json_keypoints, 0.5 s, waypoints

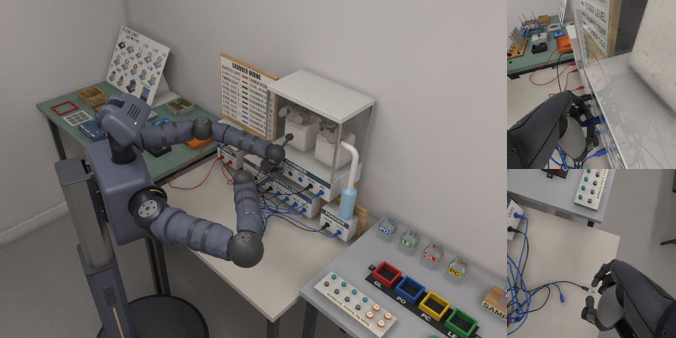R 414 -200 1028, 17 60 -78, 2 -79 -61, 9, tips 18 30 106, 18 64 108, 7 43 74, -10 40 66, -22 39 60. L 675 40 980, 49 -2 -87, 27 -95 17, 2, tips 16 -35 105, 18 -59 108, 7 -45 62, -10 -43 56, -22 -42 51. Base. Camera -143 -1208 2133, 39 69 -61, 88 -48 1
{"right": {"points": [393.9, -272.7, 1121.6, 414.1, -188.8, 1036.9, 414.6, -211.8, 1019.3], "thumb": [17.6, 29.8, 106.2], "index": [17.5, 64.2, 108.1], "middle": [6.7, 43.2, 73.6], "ring": [-10.2, 40.0, 66.0], "little": [-21.6, 38.6, 59.6]}, "left": {"points": [616.0, 42.5, 1084.7, 677.8, 29.6, 982.1, 672.0, 50.2, 978.3], "thumb": [15.7, -35.2, 105.5], "index": [18.2, -59.0, 107.8], "middle": [6.7, -44.9, 62.1], "ring": [-9.8, -43.0, 55.5], "little": [-22.3, -41.8, 50.9]}, "base": [0.0, 0.0, 0.000]}

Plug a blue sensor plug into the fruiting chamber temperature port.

{"right": {"points": [426.0, -242.1, 1086.0, 419.4, -167.3, 991.2, 432.0, -189.7, 977.2], "thumb": [17.4, 30.3, 106.3], "index": [18.2, 63.3, 108.0], "middle": [6.6, 43.3, 73.8], "ring": [-10.3, 39.9, 66.0], "little": [-21.5, 39.7, 58.2]}, "left": {"points": [588.3, 48.1, 1113.7, 650.5, 32.0, 1011.5, 643.2, 58.3, 1006.7], "thumb": [15.7, -31.2, 105.5], "index": [18.1, -63.0, 107.9], "middle": [6.7, -43.9, 66.1], "ring": [-9.8, -42.0, 57.5], "little": [-22.3, -41.3, 52.9]}, "base": [0.1, 0.0, 0.000]}
